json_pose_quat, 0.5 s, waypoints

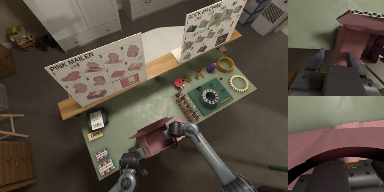R 314 -165 25, 0 1 -100, 44 -90 0, 7. L 202 32 108, 16 -14 -98, 43 -88 19, 67. Base. Head 0 68. Camera 217 0 944, 38 0 -93, 0 -100 0
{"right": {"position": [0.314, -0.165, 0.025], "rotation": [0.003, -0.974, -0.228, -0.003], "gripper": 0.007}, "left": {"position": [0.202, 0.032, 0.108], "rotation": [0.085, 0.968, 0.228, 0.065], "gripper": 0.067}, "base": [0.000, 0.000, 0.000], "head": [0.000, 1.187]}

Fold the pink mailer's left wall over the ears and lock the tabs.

{"right": {"position": [0.309, -0.165, 0.019], "rotation": [0.001, -0.973, -0.229, 0.000], "gripper": 0.000}, "left": {"position": [0.212, 0.002, 0.063], "rotation": [0.137, 0.954, 0.237, 0.118], "gripper": 0.056}, "base": [0.000, 0.001, -0.001], "head": [0.002, 1.187]}
